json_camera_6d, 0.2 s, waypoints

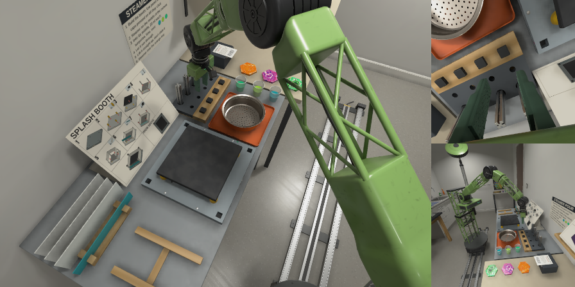R -60 -240 1053, -2 54 84, -61 66 -44, 38. Base. Camera 938, 2 -53 -84
{"arm": {"position": [-0.060, -0.240, 1.053], "rotation": [0.794, 0.520, -0.316, -0.608, 0.661, -0.440], "gripper": 0.038}, "base": [0.000, 0.000, 0.000]}

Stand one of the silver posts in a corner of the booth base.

{"arm": {"position": [-0.060, -0.240, 1.052], "rotation": [0.794, 0.520, -0.315, -0.608, 0.661, -0.440], "gripper": 0.038}, "base": [0.029, -0.049, 0.061]}
